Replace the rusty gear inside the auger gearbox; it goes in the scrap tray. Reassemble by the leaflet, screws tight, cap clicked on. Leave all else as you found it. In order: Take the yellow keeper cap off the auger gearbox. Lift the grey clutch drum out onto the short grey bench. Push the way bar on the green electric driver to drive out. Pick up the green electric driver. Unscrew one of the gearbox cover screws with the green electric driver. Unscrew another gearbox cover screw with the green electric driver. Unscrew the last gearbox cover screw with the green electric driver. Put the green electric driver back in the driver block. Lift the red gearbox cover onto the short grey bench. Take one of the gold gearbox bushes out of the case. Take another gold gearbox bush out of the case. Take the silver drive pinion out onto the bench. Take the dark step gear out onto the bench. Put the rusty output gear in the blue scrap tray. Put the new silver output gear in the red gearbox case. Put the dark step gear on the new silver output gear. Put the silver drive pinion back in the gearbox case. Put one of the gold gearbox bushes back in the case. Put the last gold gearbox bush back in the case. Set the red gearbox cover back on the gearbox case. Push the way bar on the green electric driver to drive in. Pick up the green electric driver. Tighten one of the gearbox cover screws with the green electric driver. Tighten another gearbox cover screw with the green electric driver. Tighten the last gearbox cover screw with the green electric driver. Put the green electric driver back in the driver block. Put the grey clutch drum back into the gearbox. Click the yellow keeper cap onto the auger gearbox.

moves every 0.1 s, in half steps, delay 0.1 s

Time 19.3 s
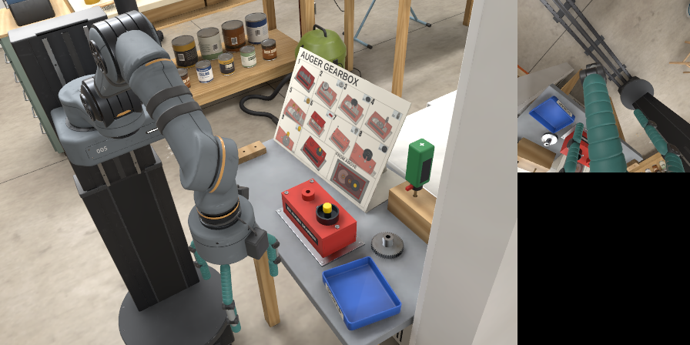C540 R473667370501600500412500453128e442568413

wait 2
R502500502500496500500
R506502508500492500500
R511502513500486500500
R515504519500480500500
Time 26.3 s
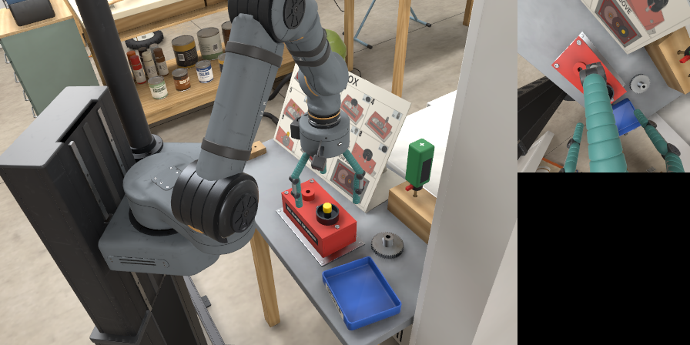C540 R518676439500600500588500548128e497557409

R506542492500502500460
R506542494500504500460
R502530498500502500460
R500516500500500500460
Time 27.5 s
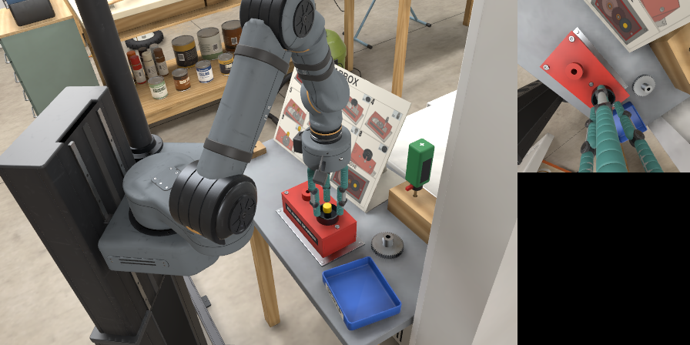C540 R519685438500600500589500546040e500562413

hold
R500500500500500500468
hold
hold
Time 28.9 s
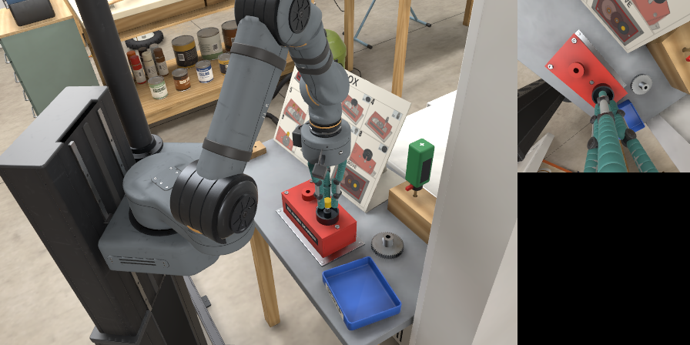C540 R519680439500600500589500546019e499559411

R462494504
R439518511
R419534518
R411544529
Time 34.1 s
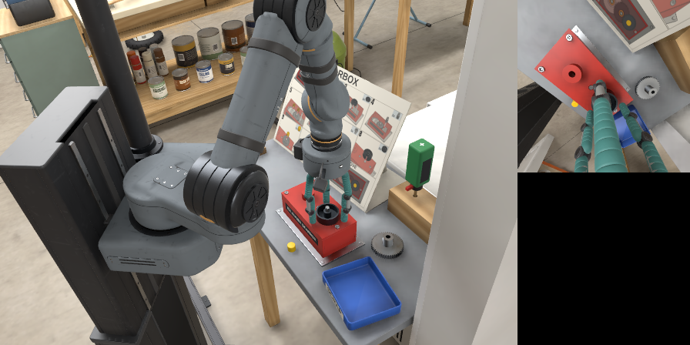C540 R519690438500600500589500546065e505562419

R500500500500500500460
R500500500500500500460
R500500500500500500490
R500500500500500500490
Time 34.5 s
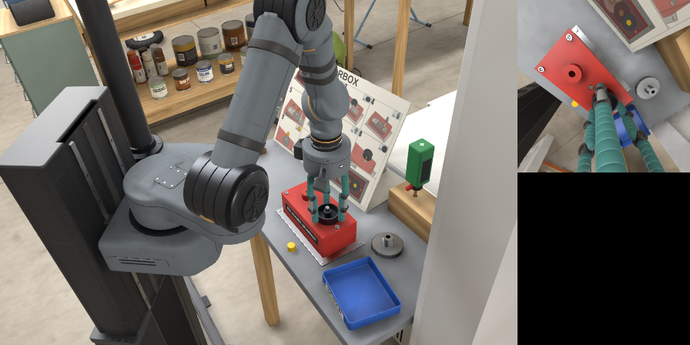C540 R519690438500600500589500546053e505562419

R500500500500500500490
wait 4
R500482500
R500460500
R498440502
R492434508
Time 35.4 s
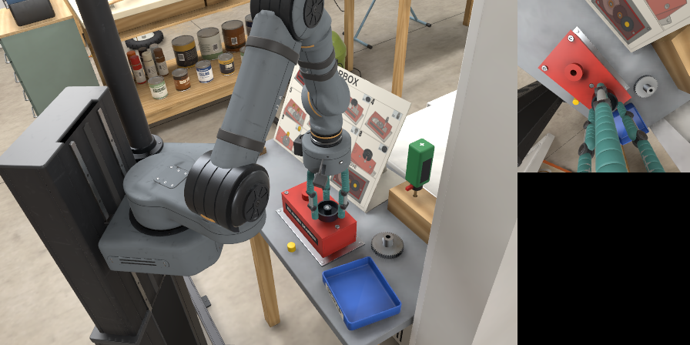C540 R519686438500600500589500546053e504559417

R479454523
R466482538
R449506557500500500500
R436518570
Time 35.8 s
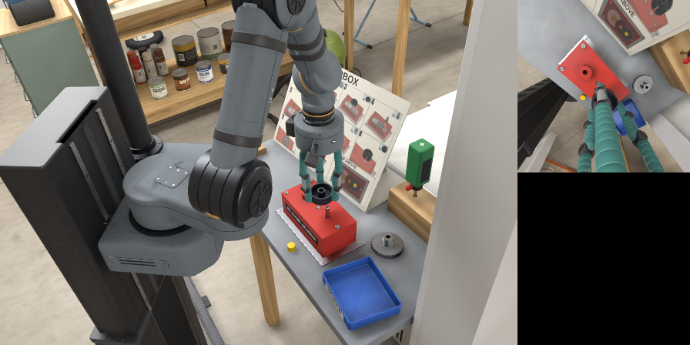C540 R515676443500600500589500546053e498554415

R432522574
R430524574
R432526574
R432526572
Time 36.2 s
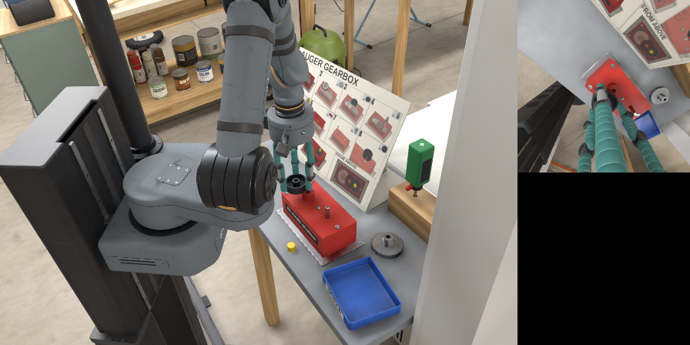C540 R502680456500600499589500546053e492557429

R432528572
R432532572e463536560
R434538572e461544558
R436540568502500500500e461542560
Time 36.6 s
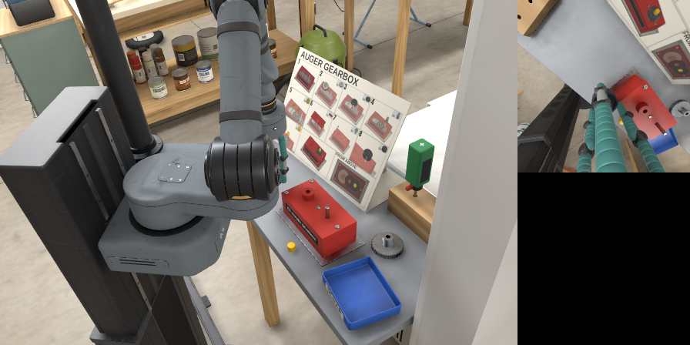C540 R485687474500600499589500546053e484564443

R443550559e465548562
R455560551
R474560531
R491558511
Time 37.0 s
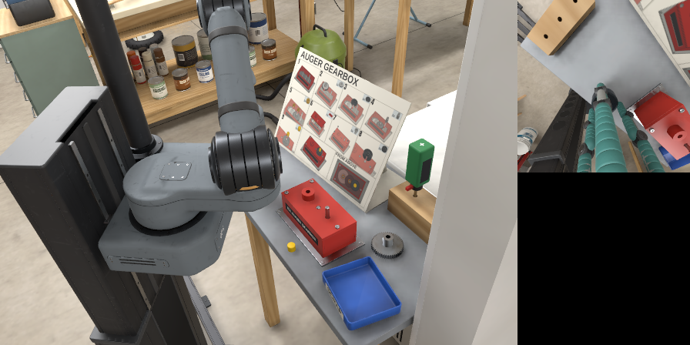C540 R473698487500600499589500546053e476575457

R500542500
R502526498
hold
R500502500
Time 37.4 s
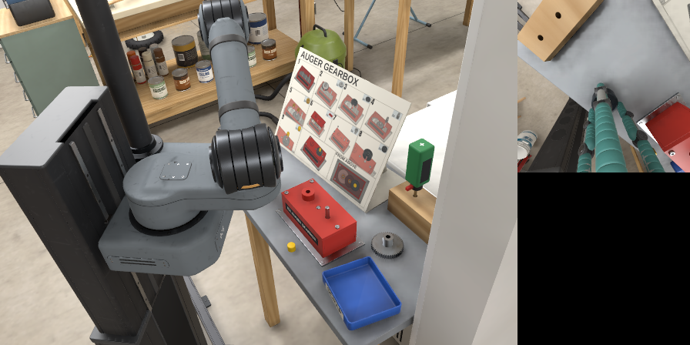C540 R471708488500600500589500546053e475582461

hold
hold
R500500500500500500524
R500498500
R500496500
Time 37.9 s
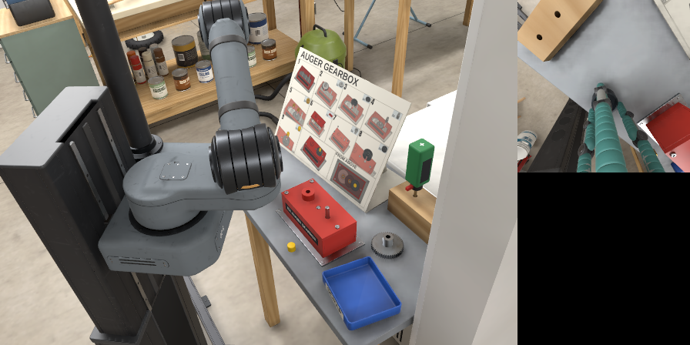C540 R471708488500600500589500546054e475582462

R500492500
R502476500
R506456498
R527440488
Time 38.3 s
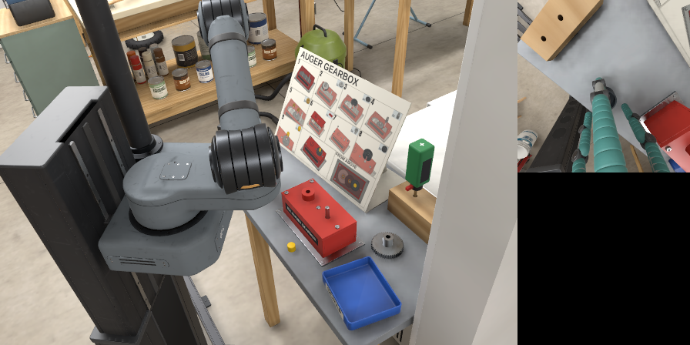C540 R471704488500600500589500546077e475580460

R553434479
R573438472
R584444469
R588448467
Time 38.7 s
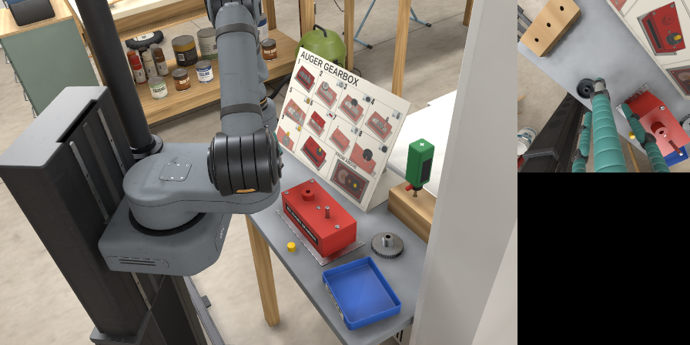C540 R484691484500600501589500546077e482569452

R590450467
R590450467
R590450467
R590450467
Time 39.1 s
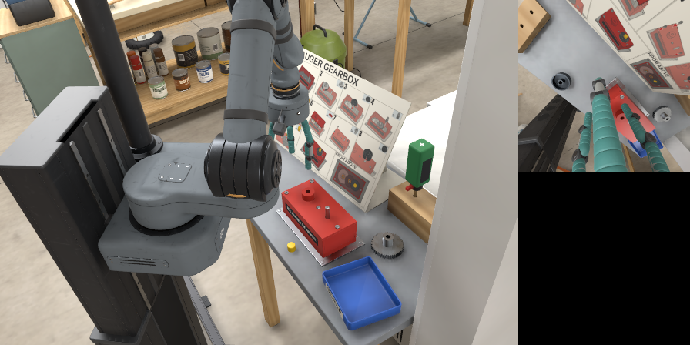C540 R503679477500600501589500546077e493562440

R588450467
R590450467
R590450467
R590452467
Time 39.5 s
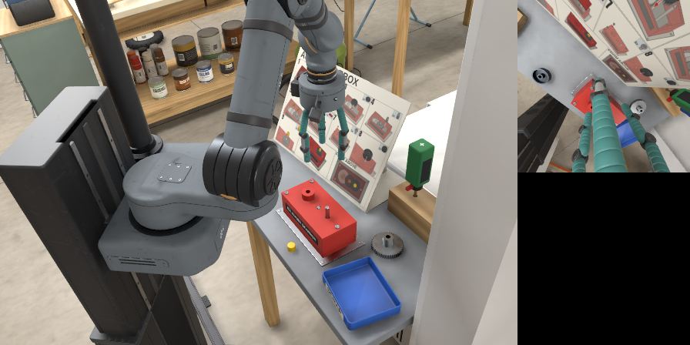C540 R523668469500600501589500546077e501557430

R590452467
R588452467
R590452467
R592456467
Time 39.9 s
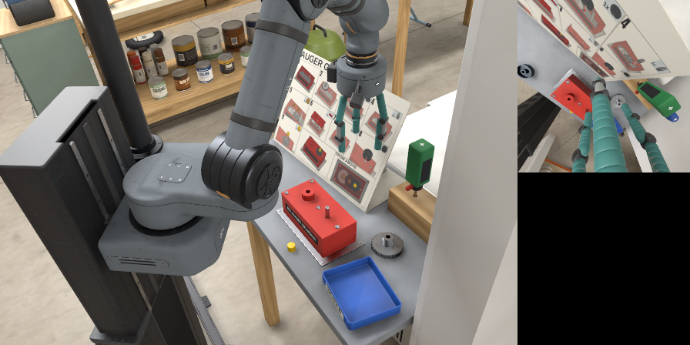C540 R542657462500600501589500546077e508555423

R594462467
R596474465498500500500
R594486467
R577500474
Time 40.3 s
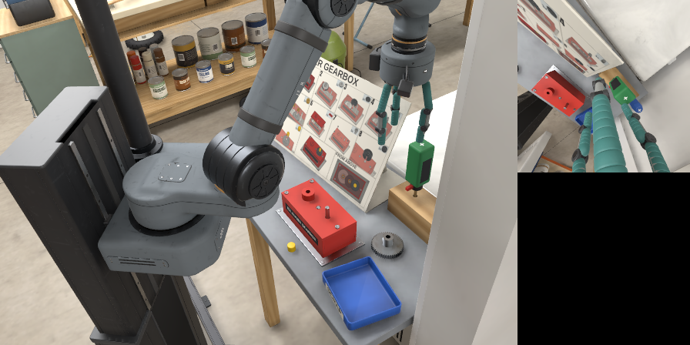C540 R563649454499600500589501546077e517558420

R551508483
R528506490
R512502495
hold
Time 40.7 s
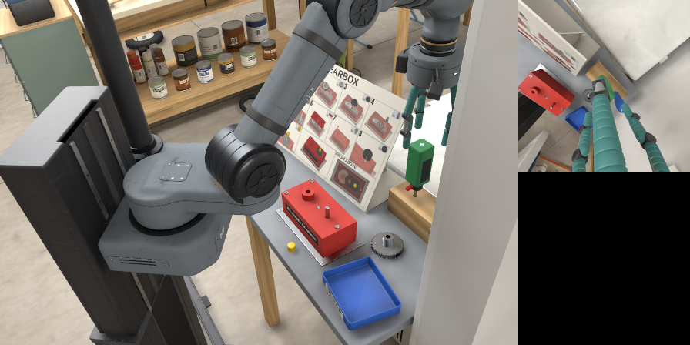C540 R573650451499600500589501546077e525563421

R502502500
hold
hold
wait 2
R502530506
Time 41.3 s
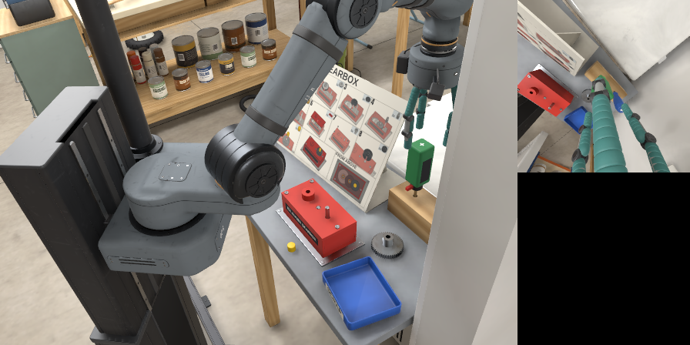C540 R573650451500600500589500546077e525563421

R504560508
R504582506
R502590502e518540503
R498592500
